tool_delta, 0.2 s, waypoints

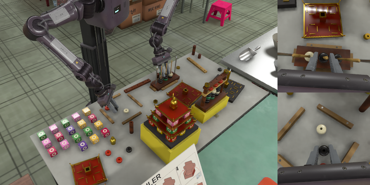R -131 974 934, 49 87 -9, -18 0 -98, 27. L 167 921 1181, 32 87 -38, -77 0 -63, 31. Base. Camera 1812, 0 67 74, 100 0 0

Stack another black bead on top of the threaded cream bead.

R525493480499500502473 L501498472500500500507 B500500500
